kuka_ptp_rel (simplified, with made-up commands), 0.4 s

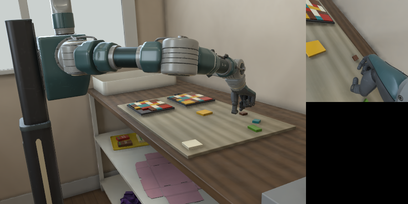R joints 90 54 -104 84 90 -39 7, 645 -236 44, -1 4 -100, 91 41 0, 15, tips 17 26 106, 17 68 108, 6 44 74, -10 40 66, -22 39 59. Torso joints 641. Base. Camera -97 -1101 400, 38 89 -25, 91 -41 -7

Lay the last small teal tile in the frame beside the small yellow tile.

PTP_REL {A1 -4.40, A2 -3.27, A3 4.71, A4 -14.52, A5 11.45, A6 -2.48, A7 -19.82}
GRIP(15.2)
